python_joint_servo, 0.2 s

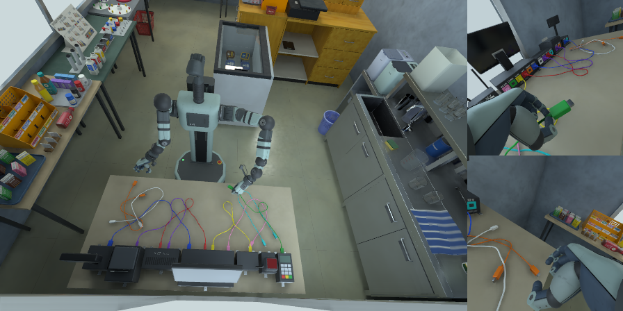R joints 146 -10 5 129 35 0 104, 457 -304 134, 42 0 -91, 0 -100 0, 22, tips 13 15 90, 13 63 92, 5 37 62, -8 34 55. L joints 133 42 6 95 -13 -28 -42, 527 256 107, -19 -38 -90, -89 45 -1, 0, tips 15 -30 91, 16 -44 92, 6 -38 53, -8 -36 48. Torso joints 689. Base. Camera 1084 116 1336, -55 10 -83, 0 99 12
right.servo_j([2.551, -0.171, 0.085, 2.260, 0.616, 0.006, 1.814])
right.gripper.move(0.022)
right.move_thumb(0.013, 0.015, 0.090)
right.move_index(0.013, 0.063, 0.092)
right.move_middle(0.005, 0.037, 0.062)
right.move_ring(-0.008, 0.034, 0.055)
left.servo_j([2.321, 0.739, 0.111, 1.656, -0.225, -0.483, -0.735])
left.gripper.move(0.000)
left.move_thumb(0.015, -0.030, 0.091)
left.move_index(0.016, -0.044, 0.092)
left.move_middle(0.006, -0.038, 0.053)
left.move_ring(-0.008, -0.036, 0.048)
torso.move(0.689)
base.move(0.000, 0.000, 0.000)

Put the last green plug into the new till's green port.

right.servo_j([2.550, -0.171, 0.084, 2.260, 0.616, 0.007, 1.814])
right.gripper.move(0.023)
right.move_ring(-0.008, 0.034, 0.054)
left.servo_j([2.400, 0.789, 0.111, 1.805, -0.109, -0.230, -0.605])
left.move_thumb(0.015, -0.035, 0.088)
left.move_index(0.017, -0.039, 0.090)
